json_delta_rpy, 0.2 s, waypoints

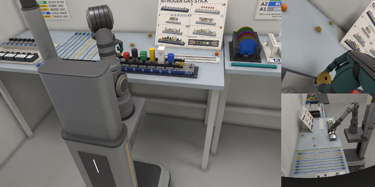R 431 125 922, 0 0 -100, 89 -45 0, 10, tips 9 24 104, 15 56 105, 5 37 54. Base. Camera -614 -358 1509, 74 27 -62, 27 -96 -9

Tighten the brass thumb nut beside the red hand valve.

{"arm": {"position": {"x": -0.3, "y": -0.6, "z": -0.3}, "rotation": {"roll": 0.0, "pitch": 0.0, "yaw": -14.0}, "grip": 0.00, "thumb": {"thumb_x": 8.9, "thumb_y": 31.1, "thumb_z": -14.0}, "index": {"index_x": 2.8, "index_y": -28.9, "index_z": -14.1}, "middle": {"middle_x": 0.0, "middle_y": 0.8, "middle_z": -1.3}}, "base": {"forward": 0.1, "left": 0.1, "turn_left": 0.0}}
